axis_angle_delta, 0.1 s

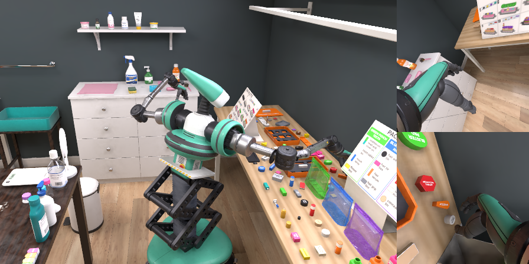R 556 -688 63, -15 -51 -85, 96 -27 -1, 40, tips 15 19 124, 23 75 125, 6 74 125, -10 40 66, -21 39 60. L 390 496 207, 1 0 -100, -99 -12 0, 96, tips 15 12 123, 21 -106 124, 4 -106 125, -13 -107 122, -28 -104 102. Base. Camera -1060 -1132 953, 64 64 -42, 71 -70 2

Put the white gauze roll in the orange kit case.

right position: -0.1 -0.3 -0.2; rotation: 0.00 0.00 -1.00 2.7; gripper: 4.0; thumb: 0.0 -0.1 0.0; index: 0.0 -0.1 0.0; middle: 0.0 0.0 0.0; ring: 0.0 0.0 0.0; little: 0.0 0.0 0.0
left position: 0.0 0.0 0.0
